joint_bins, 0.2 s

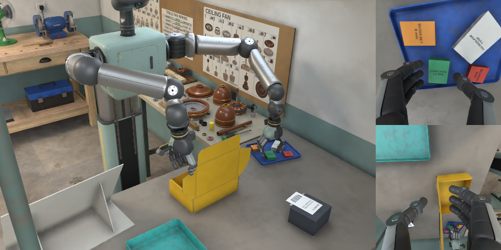R joints 109 20 -115 77 -69 29 -32, 619 -100 1050, -3 17 -98, -100 0 3, 44, tips 0 -32 145, 23 30 146, 0 30 147, -23 30 146. L joints 91 59 -121 79 -60 6 -8, 521 482 841, 0 -1 -100, 49 87 -1, 61, tips 0 40 145, 23 -38 147, 0 -39 147, -23 -38 147. Torso joints 788. Base. Camera 1515 -747 1834, -70 52 -48, 59 80 0

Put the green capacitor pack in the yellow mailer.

128 128 128 128 128 128 128 89 128 128 128 128 128 128 128 128 128 128 128 128 121 125 127 123 135 128 128 123 128 128 128 128 128 128 128 128 128 128 128 128 128 128 128 128
